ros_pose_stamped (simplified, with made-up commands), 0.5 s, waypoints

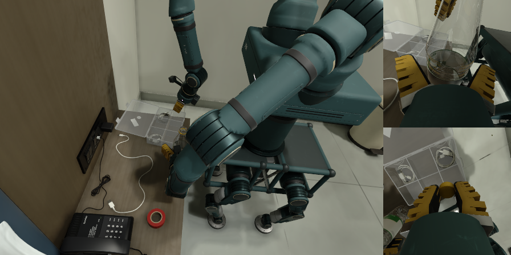R 392 -130 137, 27 -21 -94, -34 -93 11, 26. L 367 81 93, 0 -98 -17, -100 0 0, 87. Camera 384 651 788, -6 -71 -71, -99 -4 12
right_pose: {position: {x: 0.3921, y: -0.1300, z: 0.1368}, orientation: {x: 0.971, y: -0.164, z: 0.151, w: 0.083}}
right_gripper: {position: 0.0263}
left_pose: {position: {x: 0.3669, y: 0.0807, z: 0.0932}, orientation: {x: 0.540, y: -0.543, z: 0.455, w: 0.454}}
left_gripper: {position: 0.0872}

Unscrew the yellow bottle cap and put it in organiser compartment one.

right_pose: {position: {x: 0.3948, y: -0.1621, z: 0.0997}, orientation: {x: 0.966, y: -0.190, z: 0.170, w: 0.036}}
right_gripper: {position: 0.0046}
left_pose: {position: {x: 0.3669, y: 0.0804, z: 0.0933}, orientation: {x: 0.540, y: -0.543, z: 0.455, w: 0.453}}
left_gripper: {position: 0.0867}
